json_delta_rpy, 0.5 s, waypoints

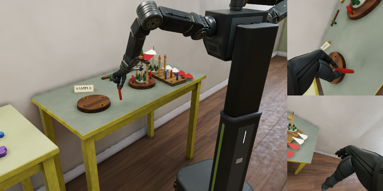R 370 -251 1261, 0 0 -100, 99 -10 0, 81, tips 13 -10 103, 18 89 104, 3 90 105, -11 90 102, -24 88 86. L 252 577 979, -18 27 -95, -97 -20 12, 3, tips 14 -28 104, 14 -50 106, 6 -37 56, -8 -35 49, -18 -34 45. Base. Camera -931 929 1521, 83 -35 -44, -39 -92 0

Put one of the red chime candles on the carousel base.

{"right": {"position": {"x": 0.4, "y": 0.4, "z": 0.1}, "rotation": {"roll": 0.0, "pitch": 0.0, "yaw": 0.1}}, "left": {"position": {"x": 22.5, "y": 97.0, "z": 1.9}, "rotation": {"roll": 2.5, "pitch": -6.6, "yaw": 17.0}, "grip": 0.00, "thumb": {"thumb_x": -1.0, "thumb_y": -6.0, "thumb_z": -1.0}, "index": {"index_x": 0.8, "index_y": 6.5, "index_z": -1.8}, "middle": {"middle_x": -0.1, "middle_y": 0.1, "middle_z": 0.7}, "ring": {"ring_x": 0.0, "ring_y": -0.1, "ring_z": -0.2}, "little": {"little_x": 0.2, "little_y": 0.0, "little_z": 0.0}}}
